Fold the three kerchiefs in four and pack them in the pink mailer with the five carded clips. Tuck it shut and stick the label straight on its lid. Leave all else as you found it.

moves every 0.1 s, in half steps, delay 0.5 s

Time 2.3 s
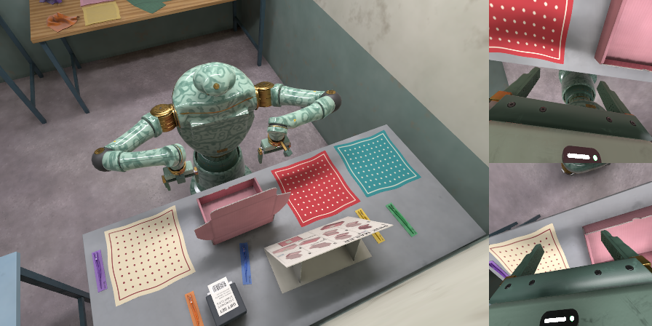C556 R438768399500600500595500532110e369730405 L536766433500600499406500467110e595718474

hold
B500504501
B501514503
B501528506
B502541509
B502551511
B503558513
B503561513
B503560513
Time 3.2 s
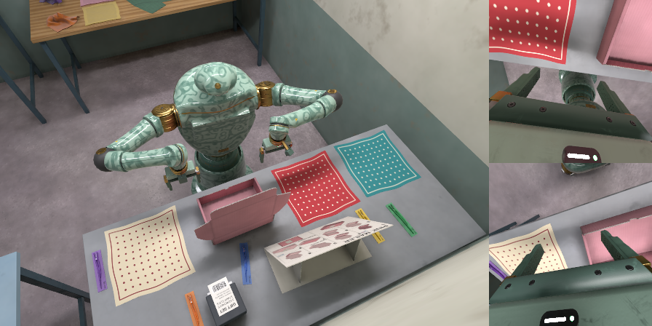C556 R444768400501600501595499533110e375730406 L541766435501600500406500466110e600718477

B502555512
B502548511
B502537508
R497500499 B501523505
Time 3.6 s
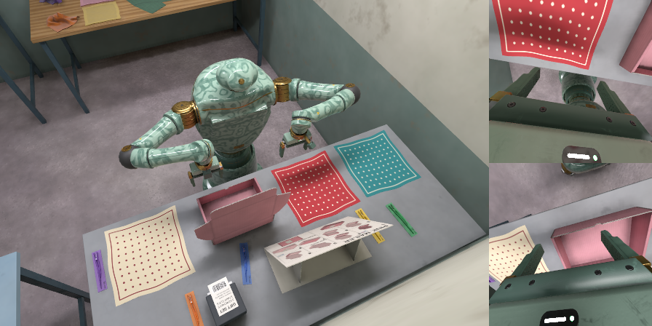C556 R467768405500600501593500535110e394730408 L563766443500600500407500463110e617718485

B500509502
hold
L496498500
hold
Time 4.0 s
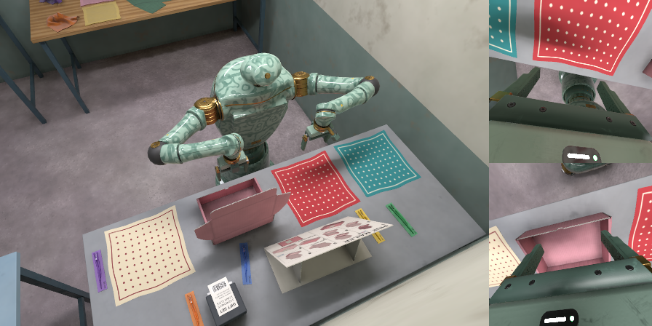C556 R492767412500600500592500539110e420730413 L587766453500600499408500460110e640718497

hold
hold
hold
hold
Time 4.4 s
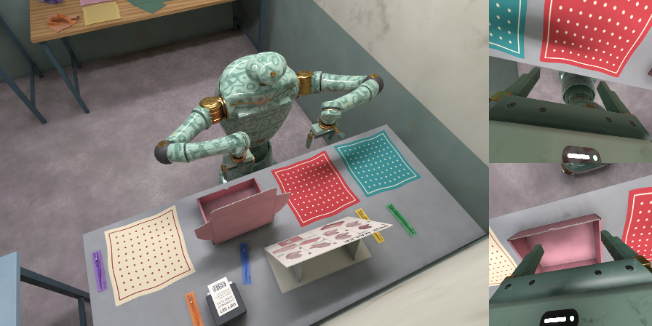C556 R496768413500600500592500539110e427730414 L591766454500600499408500460110e646719501

R505500502500502500496 L502500499500502500496
R523500506500514500500 L507500496500514500500
R545502508500528500496 L515502490500528500496
R556504509500534500500 L520504487500536500500
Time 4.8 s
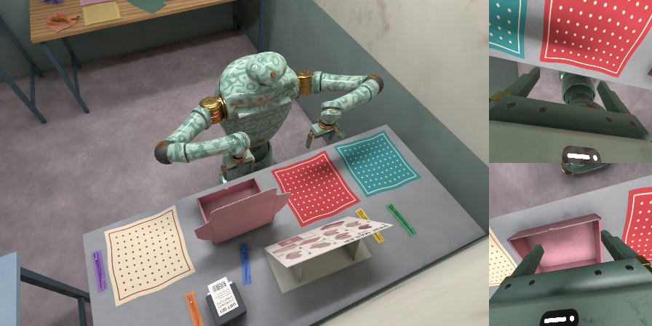C556 R496768413500600500592500539110e427730414 L591766455500600500408500460110e646718501

R558504508500536500496 L520506487500536500496
R555506506499536498500 L519508488500536500500
R554508504499536498496 L520510487500536500496
R554510504500534500500 L522512486500536500500
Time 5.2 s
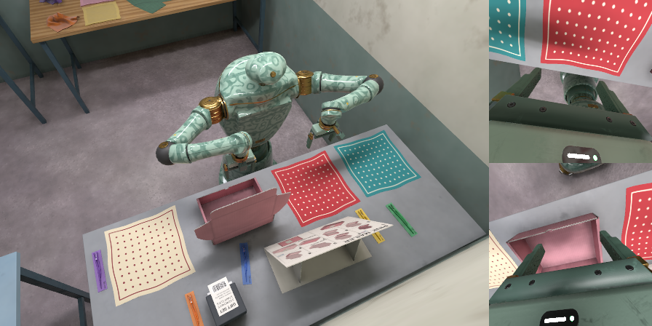C556 R501768414500600500595500530102e432730411 L592766454500600500405500469102e647720501

R554512504500534500496 L522512486500534500496
R551512503499536498500 L522514486498534501500
R550514501499536498495 L522516486498536501495
R549514499499536498500 L521518485500536500500
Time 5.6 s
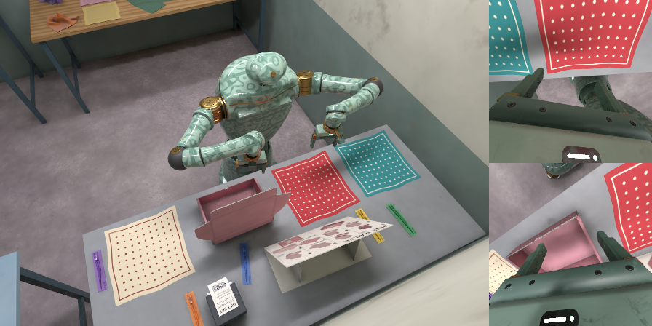C556 R512769415500600500600500504094e444731407 L597768451500600500400500495094e648724500

R549516499500534500496 L523518484499536498496
R546516499500534500500 L523518484499536498500
R546516497499534498496 L524518485500534500496
R546518497499536498500e542526499 L524520485500536500500
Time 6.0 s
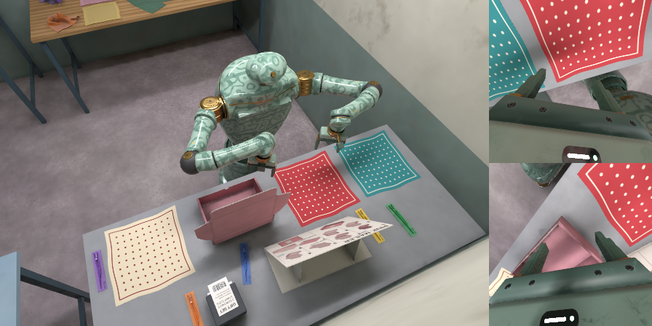C556 R522771415500600500598500481085e452733404 L601771448500600500402500518085e649728501

R546520494499536498496 L525522483498536501496
R549526490500536500500 L529528478500536500500e500540496
R552532487500534500496 L533532476500534500496
R553540484499536498500 L533538476499536498500
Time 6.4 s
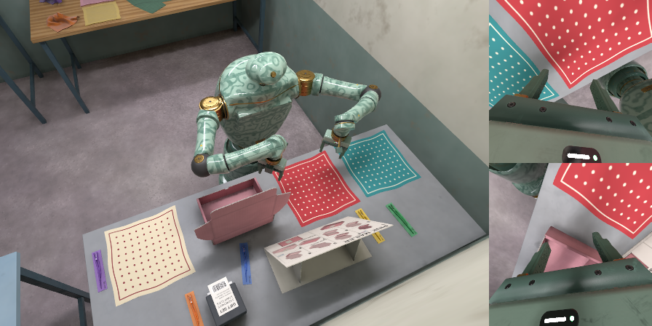C556 R533775414499600500589501454077e465736403 L606775445500600500411500546077e649735500

R550540483499536498496 L533540476497536499496
R546542485499534498500 L529544478498536501500
R542544485499534498496 L528546481500534500496
R532546488500536500500 L523544484499534498500
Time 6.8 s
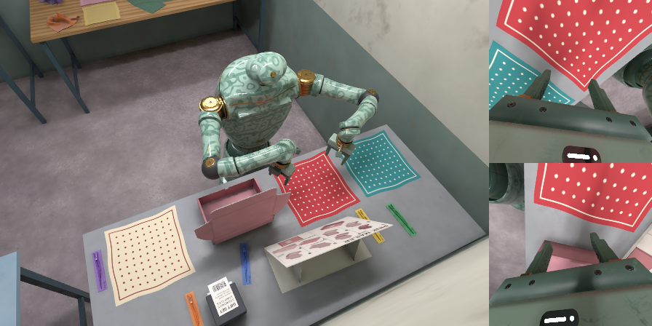C556 R542780413499600500576501435069e472740403 L612780441500600500424499565069e649740500

R522542491500534500500e518524509 L514540488497534499500
R512538496499524498500e507520505 L506538495497524499500
R504536498499512498500 L504536498500512500500
R500536500 L500536500
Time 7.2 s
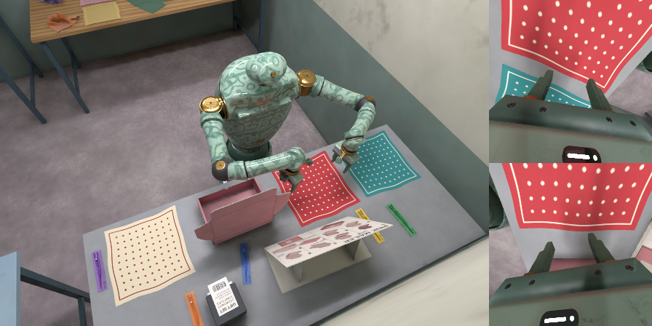C556 R552789409500600500557500418061e482746405 L618789436499600500443499582061e649749499

R500536500 L500536500500502500500
R500534500 L498534501
R500532500 L500530500
R500520500 L500520500
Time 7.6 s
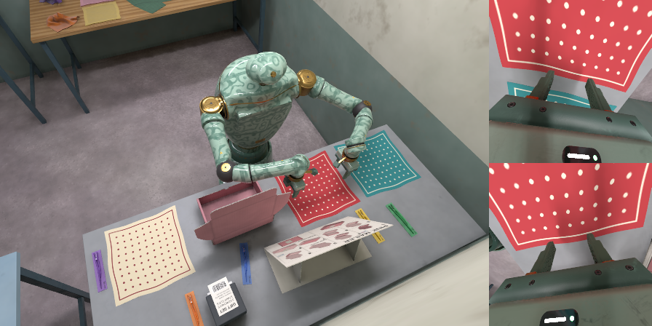C556 R557797407500600500539500408061e486752406 L621798434500600500461500592061e647757500

hold
hold
hold
R498506501 L498506501
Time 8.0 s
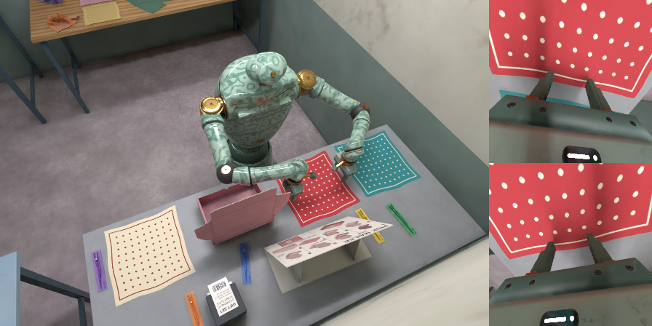C556 R557805407500600500538500408061e486756407 L621805434500600500462500593061e646761500

R498512501 L498512501e496516502
R500510500 L500510500
hold
L500500500500500500497
R500500500500500500497
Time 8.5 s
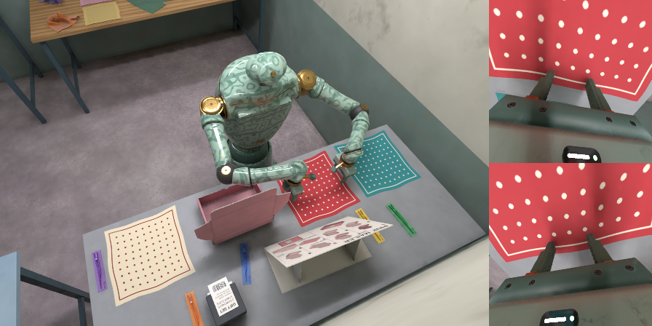C556 R557807407500600500538500408061e486758407 L621807434500600500462500593061e646763501

hold
hold
hold
R500502500 L501504502
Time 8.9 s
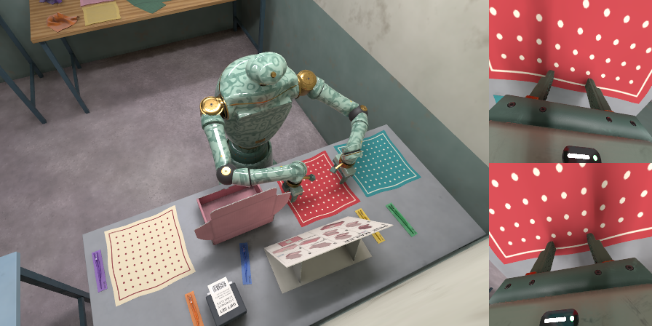C556 R557809407500600500538500408061e486759408 L621808434500600500462500593061e646765501

R500504500 L501506502500500500503
hold
R500504500500500500503 L500506500
R500504500500500500503
R500504500500500500497
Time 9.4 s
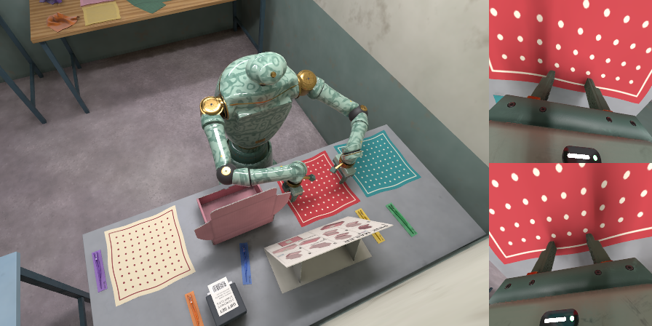C556 R557809407500600500538500408058e486759408 L621808434500600500462500593058e646765501

hold
hold
hold
R500504500500500500497 L500506500500500500494
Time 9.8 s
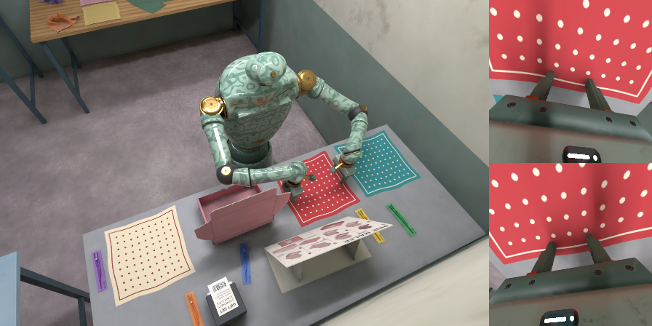C556 R557809407500600500538500408061e486759408 L621808434500600500462500593060e646765501

hold
R500504500500500500497
hold
hold
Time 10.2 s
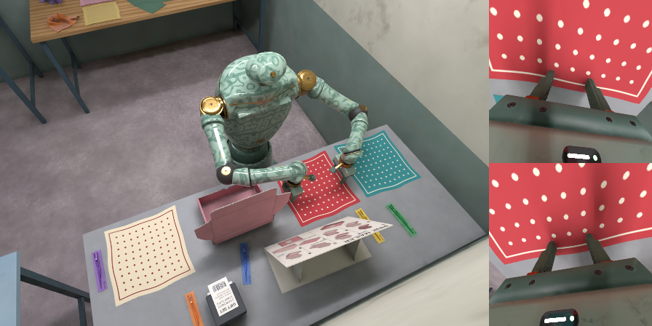C556 R557809407500600500538500408058e486759408 L621808434500600500462500593060e646765501

hold
hold
hold
R500504500500500500503
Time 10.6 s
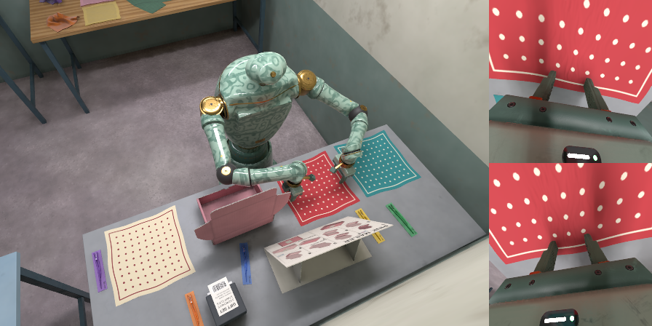C556 R557809407500600500538500408052e486759408 L621808434500600500462500593054e646765501

hold
hold
R500504500500502500497
hold
R500504500500500500500
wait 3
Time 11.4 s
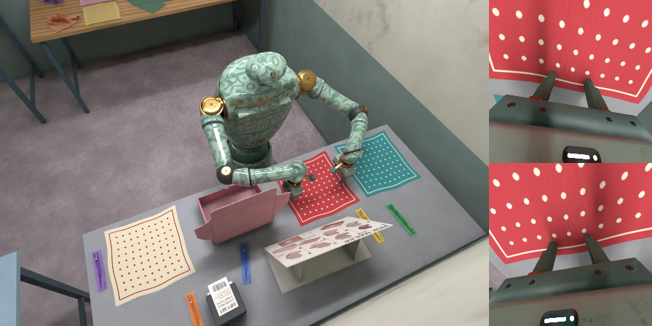C556 R557809407500600500538500408055e486759408 L621808434500600500462500593054e646765501

hold
R500504500500500500503
hold
hold
R500504500500500500497
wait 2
